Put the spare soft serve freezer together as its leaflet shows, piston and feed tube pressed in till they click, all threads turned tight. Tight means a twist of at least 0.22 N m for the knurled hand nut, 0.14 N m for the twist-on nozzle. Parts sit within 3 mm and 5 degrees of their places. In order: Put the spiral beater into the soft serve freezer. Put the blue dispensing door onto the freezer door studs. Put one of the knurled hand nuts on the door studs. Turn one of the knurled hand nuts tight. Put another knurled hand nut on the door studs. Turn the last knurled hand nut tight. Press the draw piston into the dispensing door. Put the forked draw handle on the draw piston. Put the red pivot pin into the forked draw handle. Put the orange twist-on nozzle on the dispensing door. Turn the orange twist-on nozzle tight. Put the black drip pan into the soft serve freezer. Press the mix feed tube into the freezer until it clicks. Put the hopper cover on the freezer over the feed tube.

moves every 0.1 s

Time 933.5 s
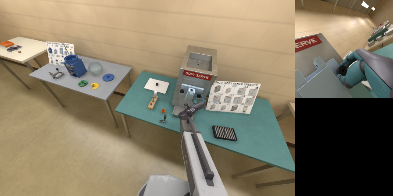C549 R604675407522502598596481479026t517527622i524567623m507569623r492528567l484531558e565674341 E521548

R501502500517500545500
R500502500517500546500
R500502500516500546500t499516494r500500497
R500502500516500545500
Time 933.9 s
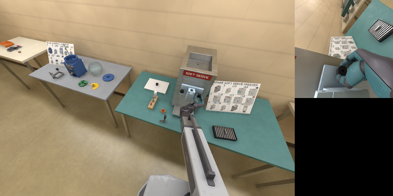C549 R604675407524493597585549482026t517527622i524567623m507568623r492528565l483531557e563661341 E521548

R500502500516499542500
R500502500513499534500
R500502500509499525500t499513496i499492498m500495498
R501502499505499514500t500505499i500498500m500498500r500500499l500500501
